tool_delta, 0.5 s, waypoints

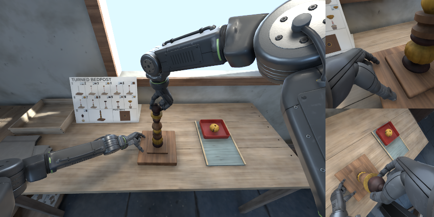R -23 350 389, -47 88 -9, 86 48 17, 21, tips 10 15 104, 14 59 105, 6 38 53, -9 36 47, -18 35 43. L -109 611 391, 58 82 -1, -2 0 -100, 51, tips 15 4 105, 14 -83 105, 5 -36 61, -8 -34 54, -18 -33 49. Base. Head 0 42. Camera 1435, 0 67 74, 100 0 0

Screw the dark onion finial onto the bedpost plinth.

R500500500500503505485t511525494i502480494m500500500r500499500l500500500 L500500500500500500499t498500500i499501500m500500500l500500500 B500500500
